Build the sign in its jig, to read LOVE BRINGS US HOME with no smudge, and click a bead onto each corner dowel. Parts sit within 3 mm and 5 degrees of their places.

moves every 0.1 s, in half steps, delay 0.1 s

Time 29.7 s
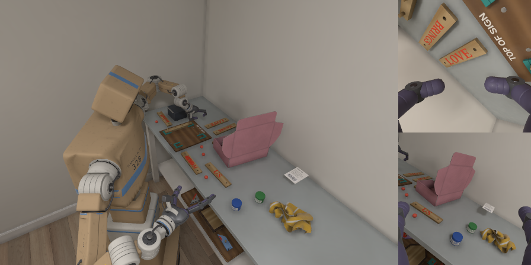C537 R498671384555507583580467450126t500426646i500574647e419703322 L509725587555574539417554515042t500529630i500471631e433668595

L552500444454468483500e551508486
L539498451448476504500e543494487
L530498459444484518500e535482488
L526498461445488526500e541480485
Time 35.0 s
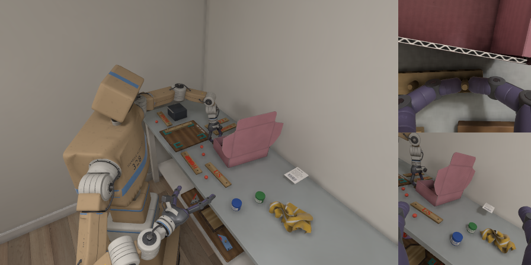C537 R498671384555507583580467450126t500426646i500574647e419703322 L533753557517596476418500442004t500511631i500490631e470671575

Lt500490493i500517488
Lt500489493i500518488
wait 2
L496480498
L494458501
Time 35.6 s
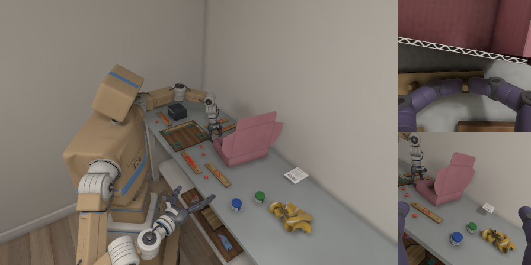C537 R498671384555507583580467450126t500426646i500574647e419703322 L533753557517596476418500442003t500511629i500491630e470671575

L486430502
L472408503500502500500e480456522
L445406510e456454537
L419422515
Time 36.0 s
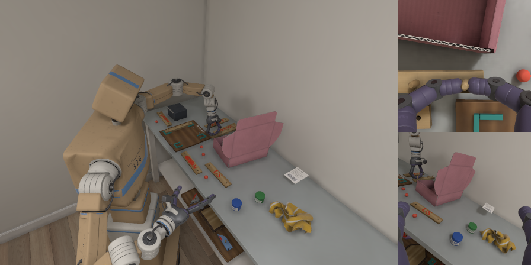C537 R498671384555507584580467450126t500426646i500574647e419703322 L529737557517596476418501443003t500511629i500491630e466664579

L399454519500502502500
L386482521
L384496521498502502500
L382504523498504502500
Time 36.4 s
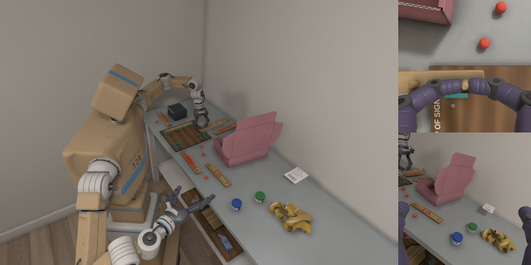C537 R498671384555507584580467450126t500426646i500574647e419703322 L507729562517596477418501443003t500511629i500491630e447661591

L380510523e392518526
L380512521e389520516
L383514519498502500500
L383514519498504500500e381496495
